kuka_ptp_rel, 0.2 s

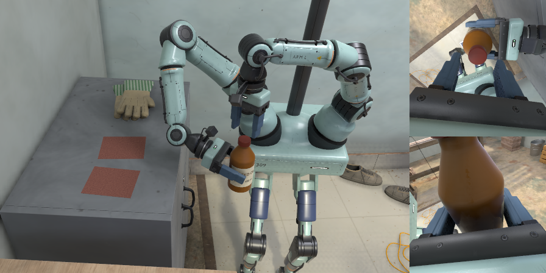R joints -75 -27 -106 132 44 56 37, 244 -198 930, 37 90 -24, 93 -38 0, 73. L joints -47 45 31 59 -35 98 -145, 239 -210 1077, 0 0 -100, -60 -80 0, 56. Torso joints 278. Camera 1132 -310 1698, -81 -1 -59, -4 100 4

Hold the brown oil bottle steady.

R: GRIP(65.4)
L: PTP_REL {A1 0.60, A2 -0.15, A3 -0.02, A4 1.86, A5 0.03, A6 -1.52, A7 0.41}
